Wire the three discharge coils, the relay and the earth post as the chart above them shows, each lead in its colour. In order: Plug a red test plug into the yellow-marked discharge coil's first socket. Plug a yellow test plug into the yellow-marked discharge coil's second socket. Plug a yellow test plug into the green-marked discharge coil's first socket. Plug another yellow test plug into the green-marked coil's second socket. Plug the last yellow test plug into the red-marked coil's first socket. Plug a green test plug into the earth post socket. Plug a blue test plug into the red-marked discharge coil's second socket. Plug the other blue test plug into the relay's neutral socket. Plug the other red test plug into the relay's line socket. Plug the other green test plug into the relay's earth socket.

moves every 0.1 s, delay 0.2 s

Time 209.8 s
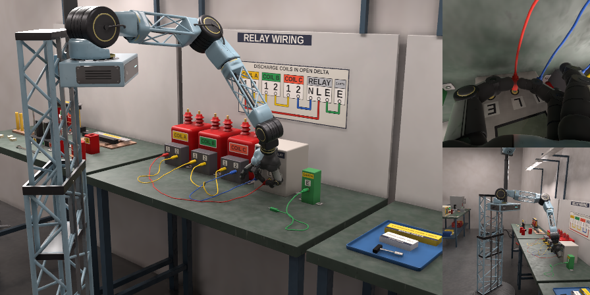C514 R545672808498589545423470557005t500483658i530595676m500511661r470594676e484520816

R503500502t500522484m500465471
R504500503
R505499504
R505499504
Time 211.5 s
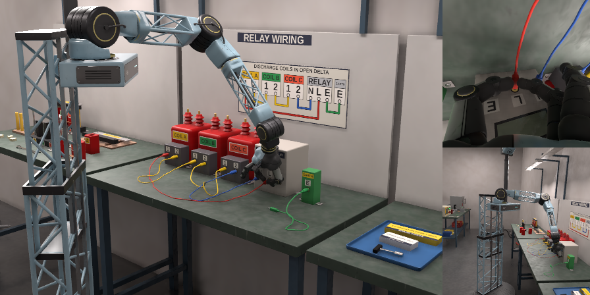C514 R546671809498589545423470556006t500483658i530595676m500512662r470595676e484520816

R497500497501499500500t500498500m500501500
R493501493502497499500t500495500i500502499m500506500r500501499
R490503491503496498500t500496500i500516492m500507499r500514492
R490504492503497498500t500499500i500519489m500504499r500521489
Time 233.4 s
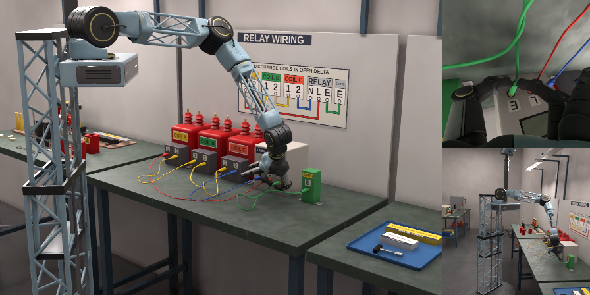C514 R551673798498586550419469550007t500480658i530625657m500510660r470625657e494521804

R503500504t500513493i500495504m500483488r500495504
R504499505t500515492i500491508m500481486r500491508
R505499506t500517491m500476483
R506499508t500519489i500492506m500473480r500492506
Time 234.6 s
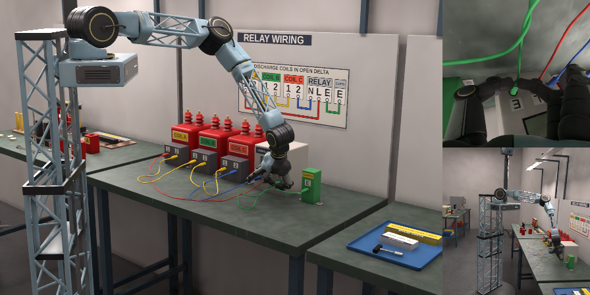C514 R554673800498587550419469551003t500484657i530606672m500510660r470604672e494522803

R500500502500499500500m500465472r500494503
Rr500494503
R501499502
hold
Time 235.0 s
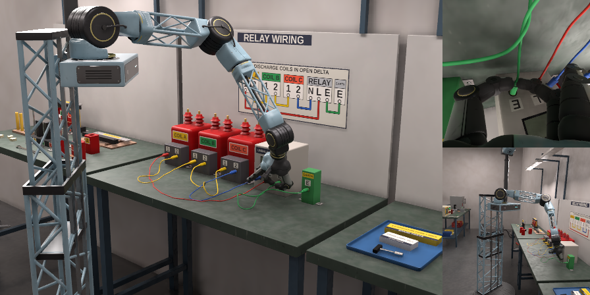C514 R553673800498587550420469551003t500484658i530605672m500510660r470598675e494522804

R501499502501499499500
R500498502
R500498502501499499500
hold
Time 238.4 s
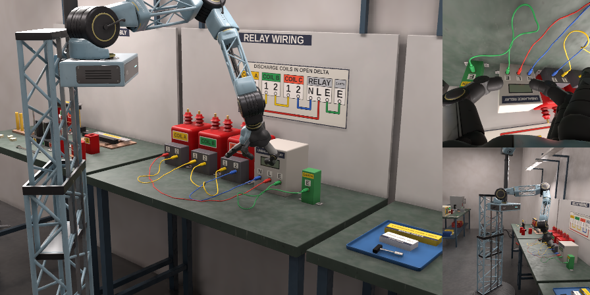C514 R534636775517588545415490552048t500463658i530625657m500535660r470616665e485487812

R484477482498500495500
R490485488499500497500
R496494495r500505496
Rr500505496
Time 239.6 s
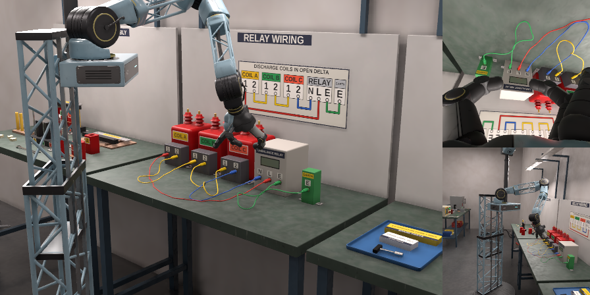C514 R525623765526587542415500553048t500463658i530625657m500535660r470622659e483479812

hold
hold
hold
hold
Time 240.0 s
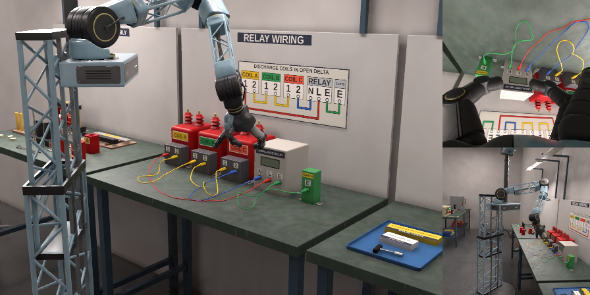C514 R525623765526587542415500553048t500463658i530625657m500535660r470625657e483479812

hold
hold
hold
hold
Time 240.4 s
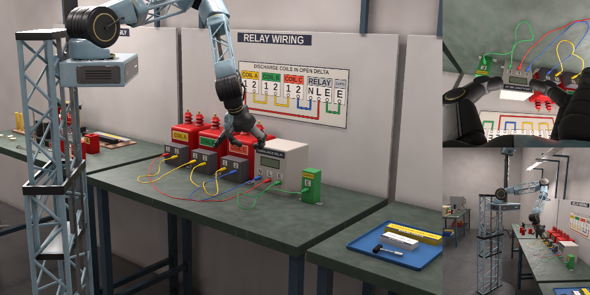C514 R525623765526587542415500553048t500463658i530625657m500535660r470625657e483479812

hold
hold
hold
hold
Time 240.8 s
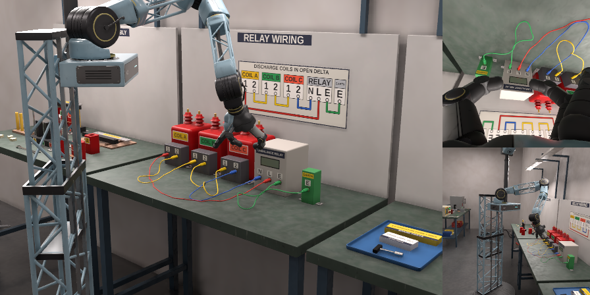C514 R525623765526587542415500553048t500463658i530625657m500535660r470625657e483479812

done
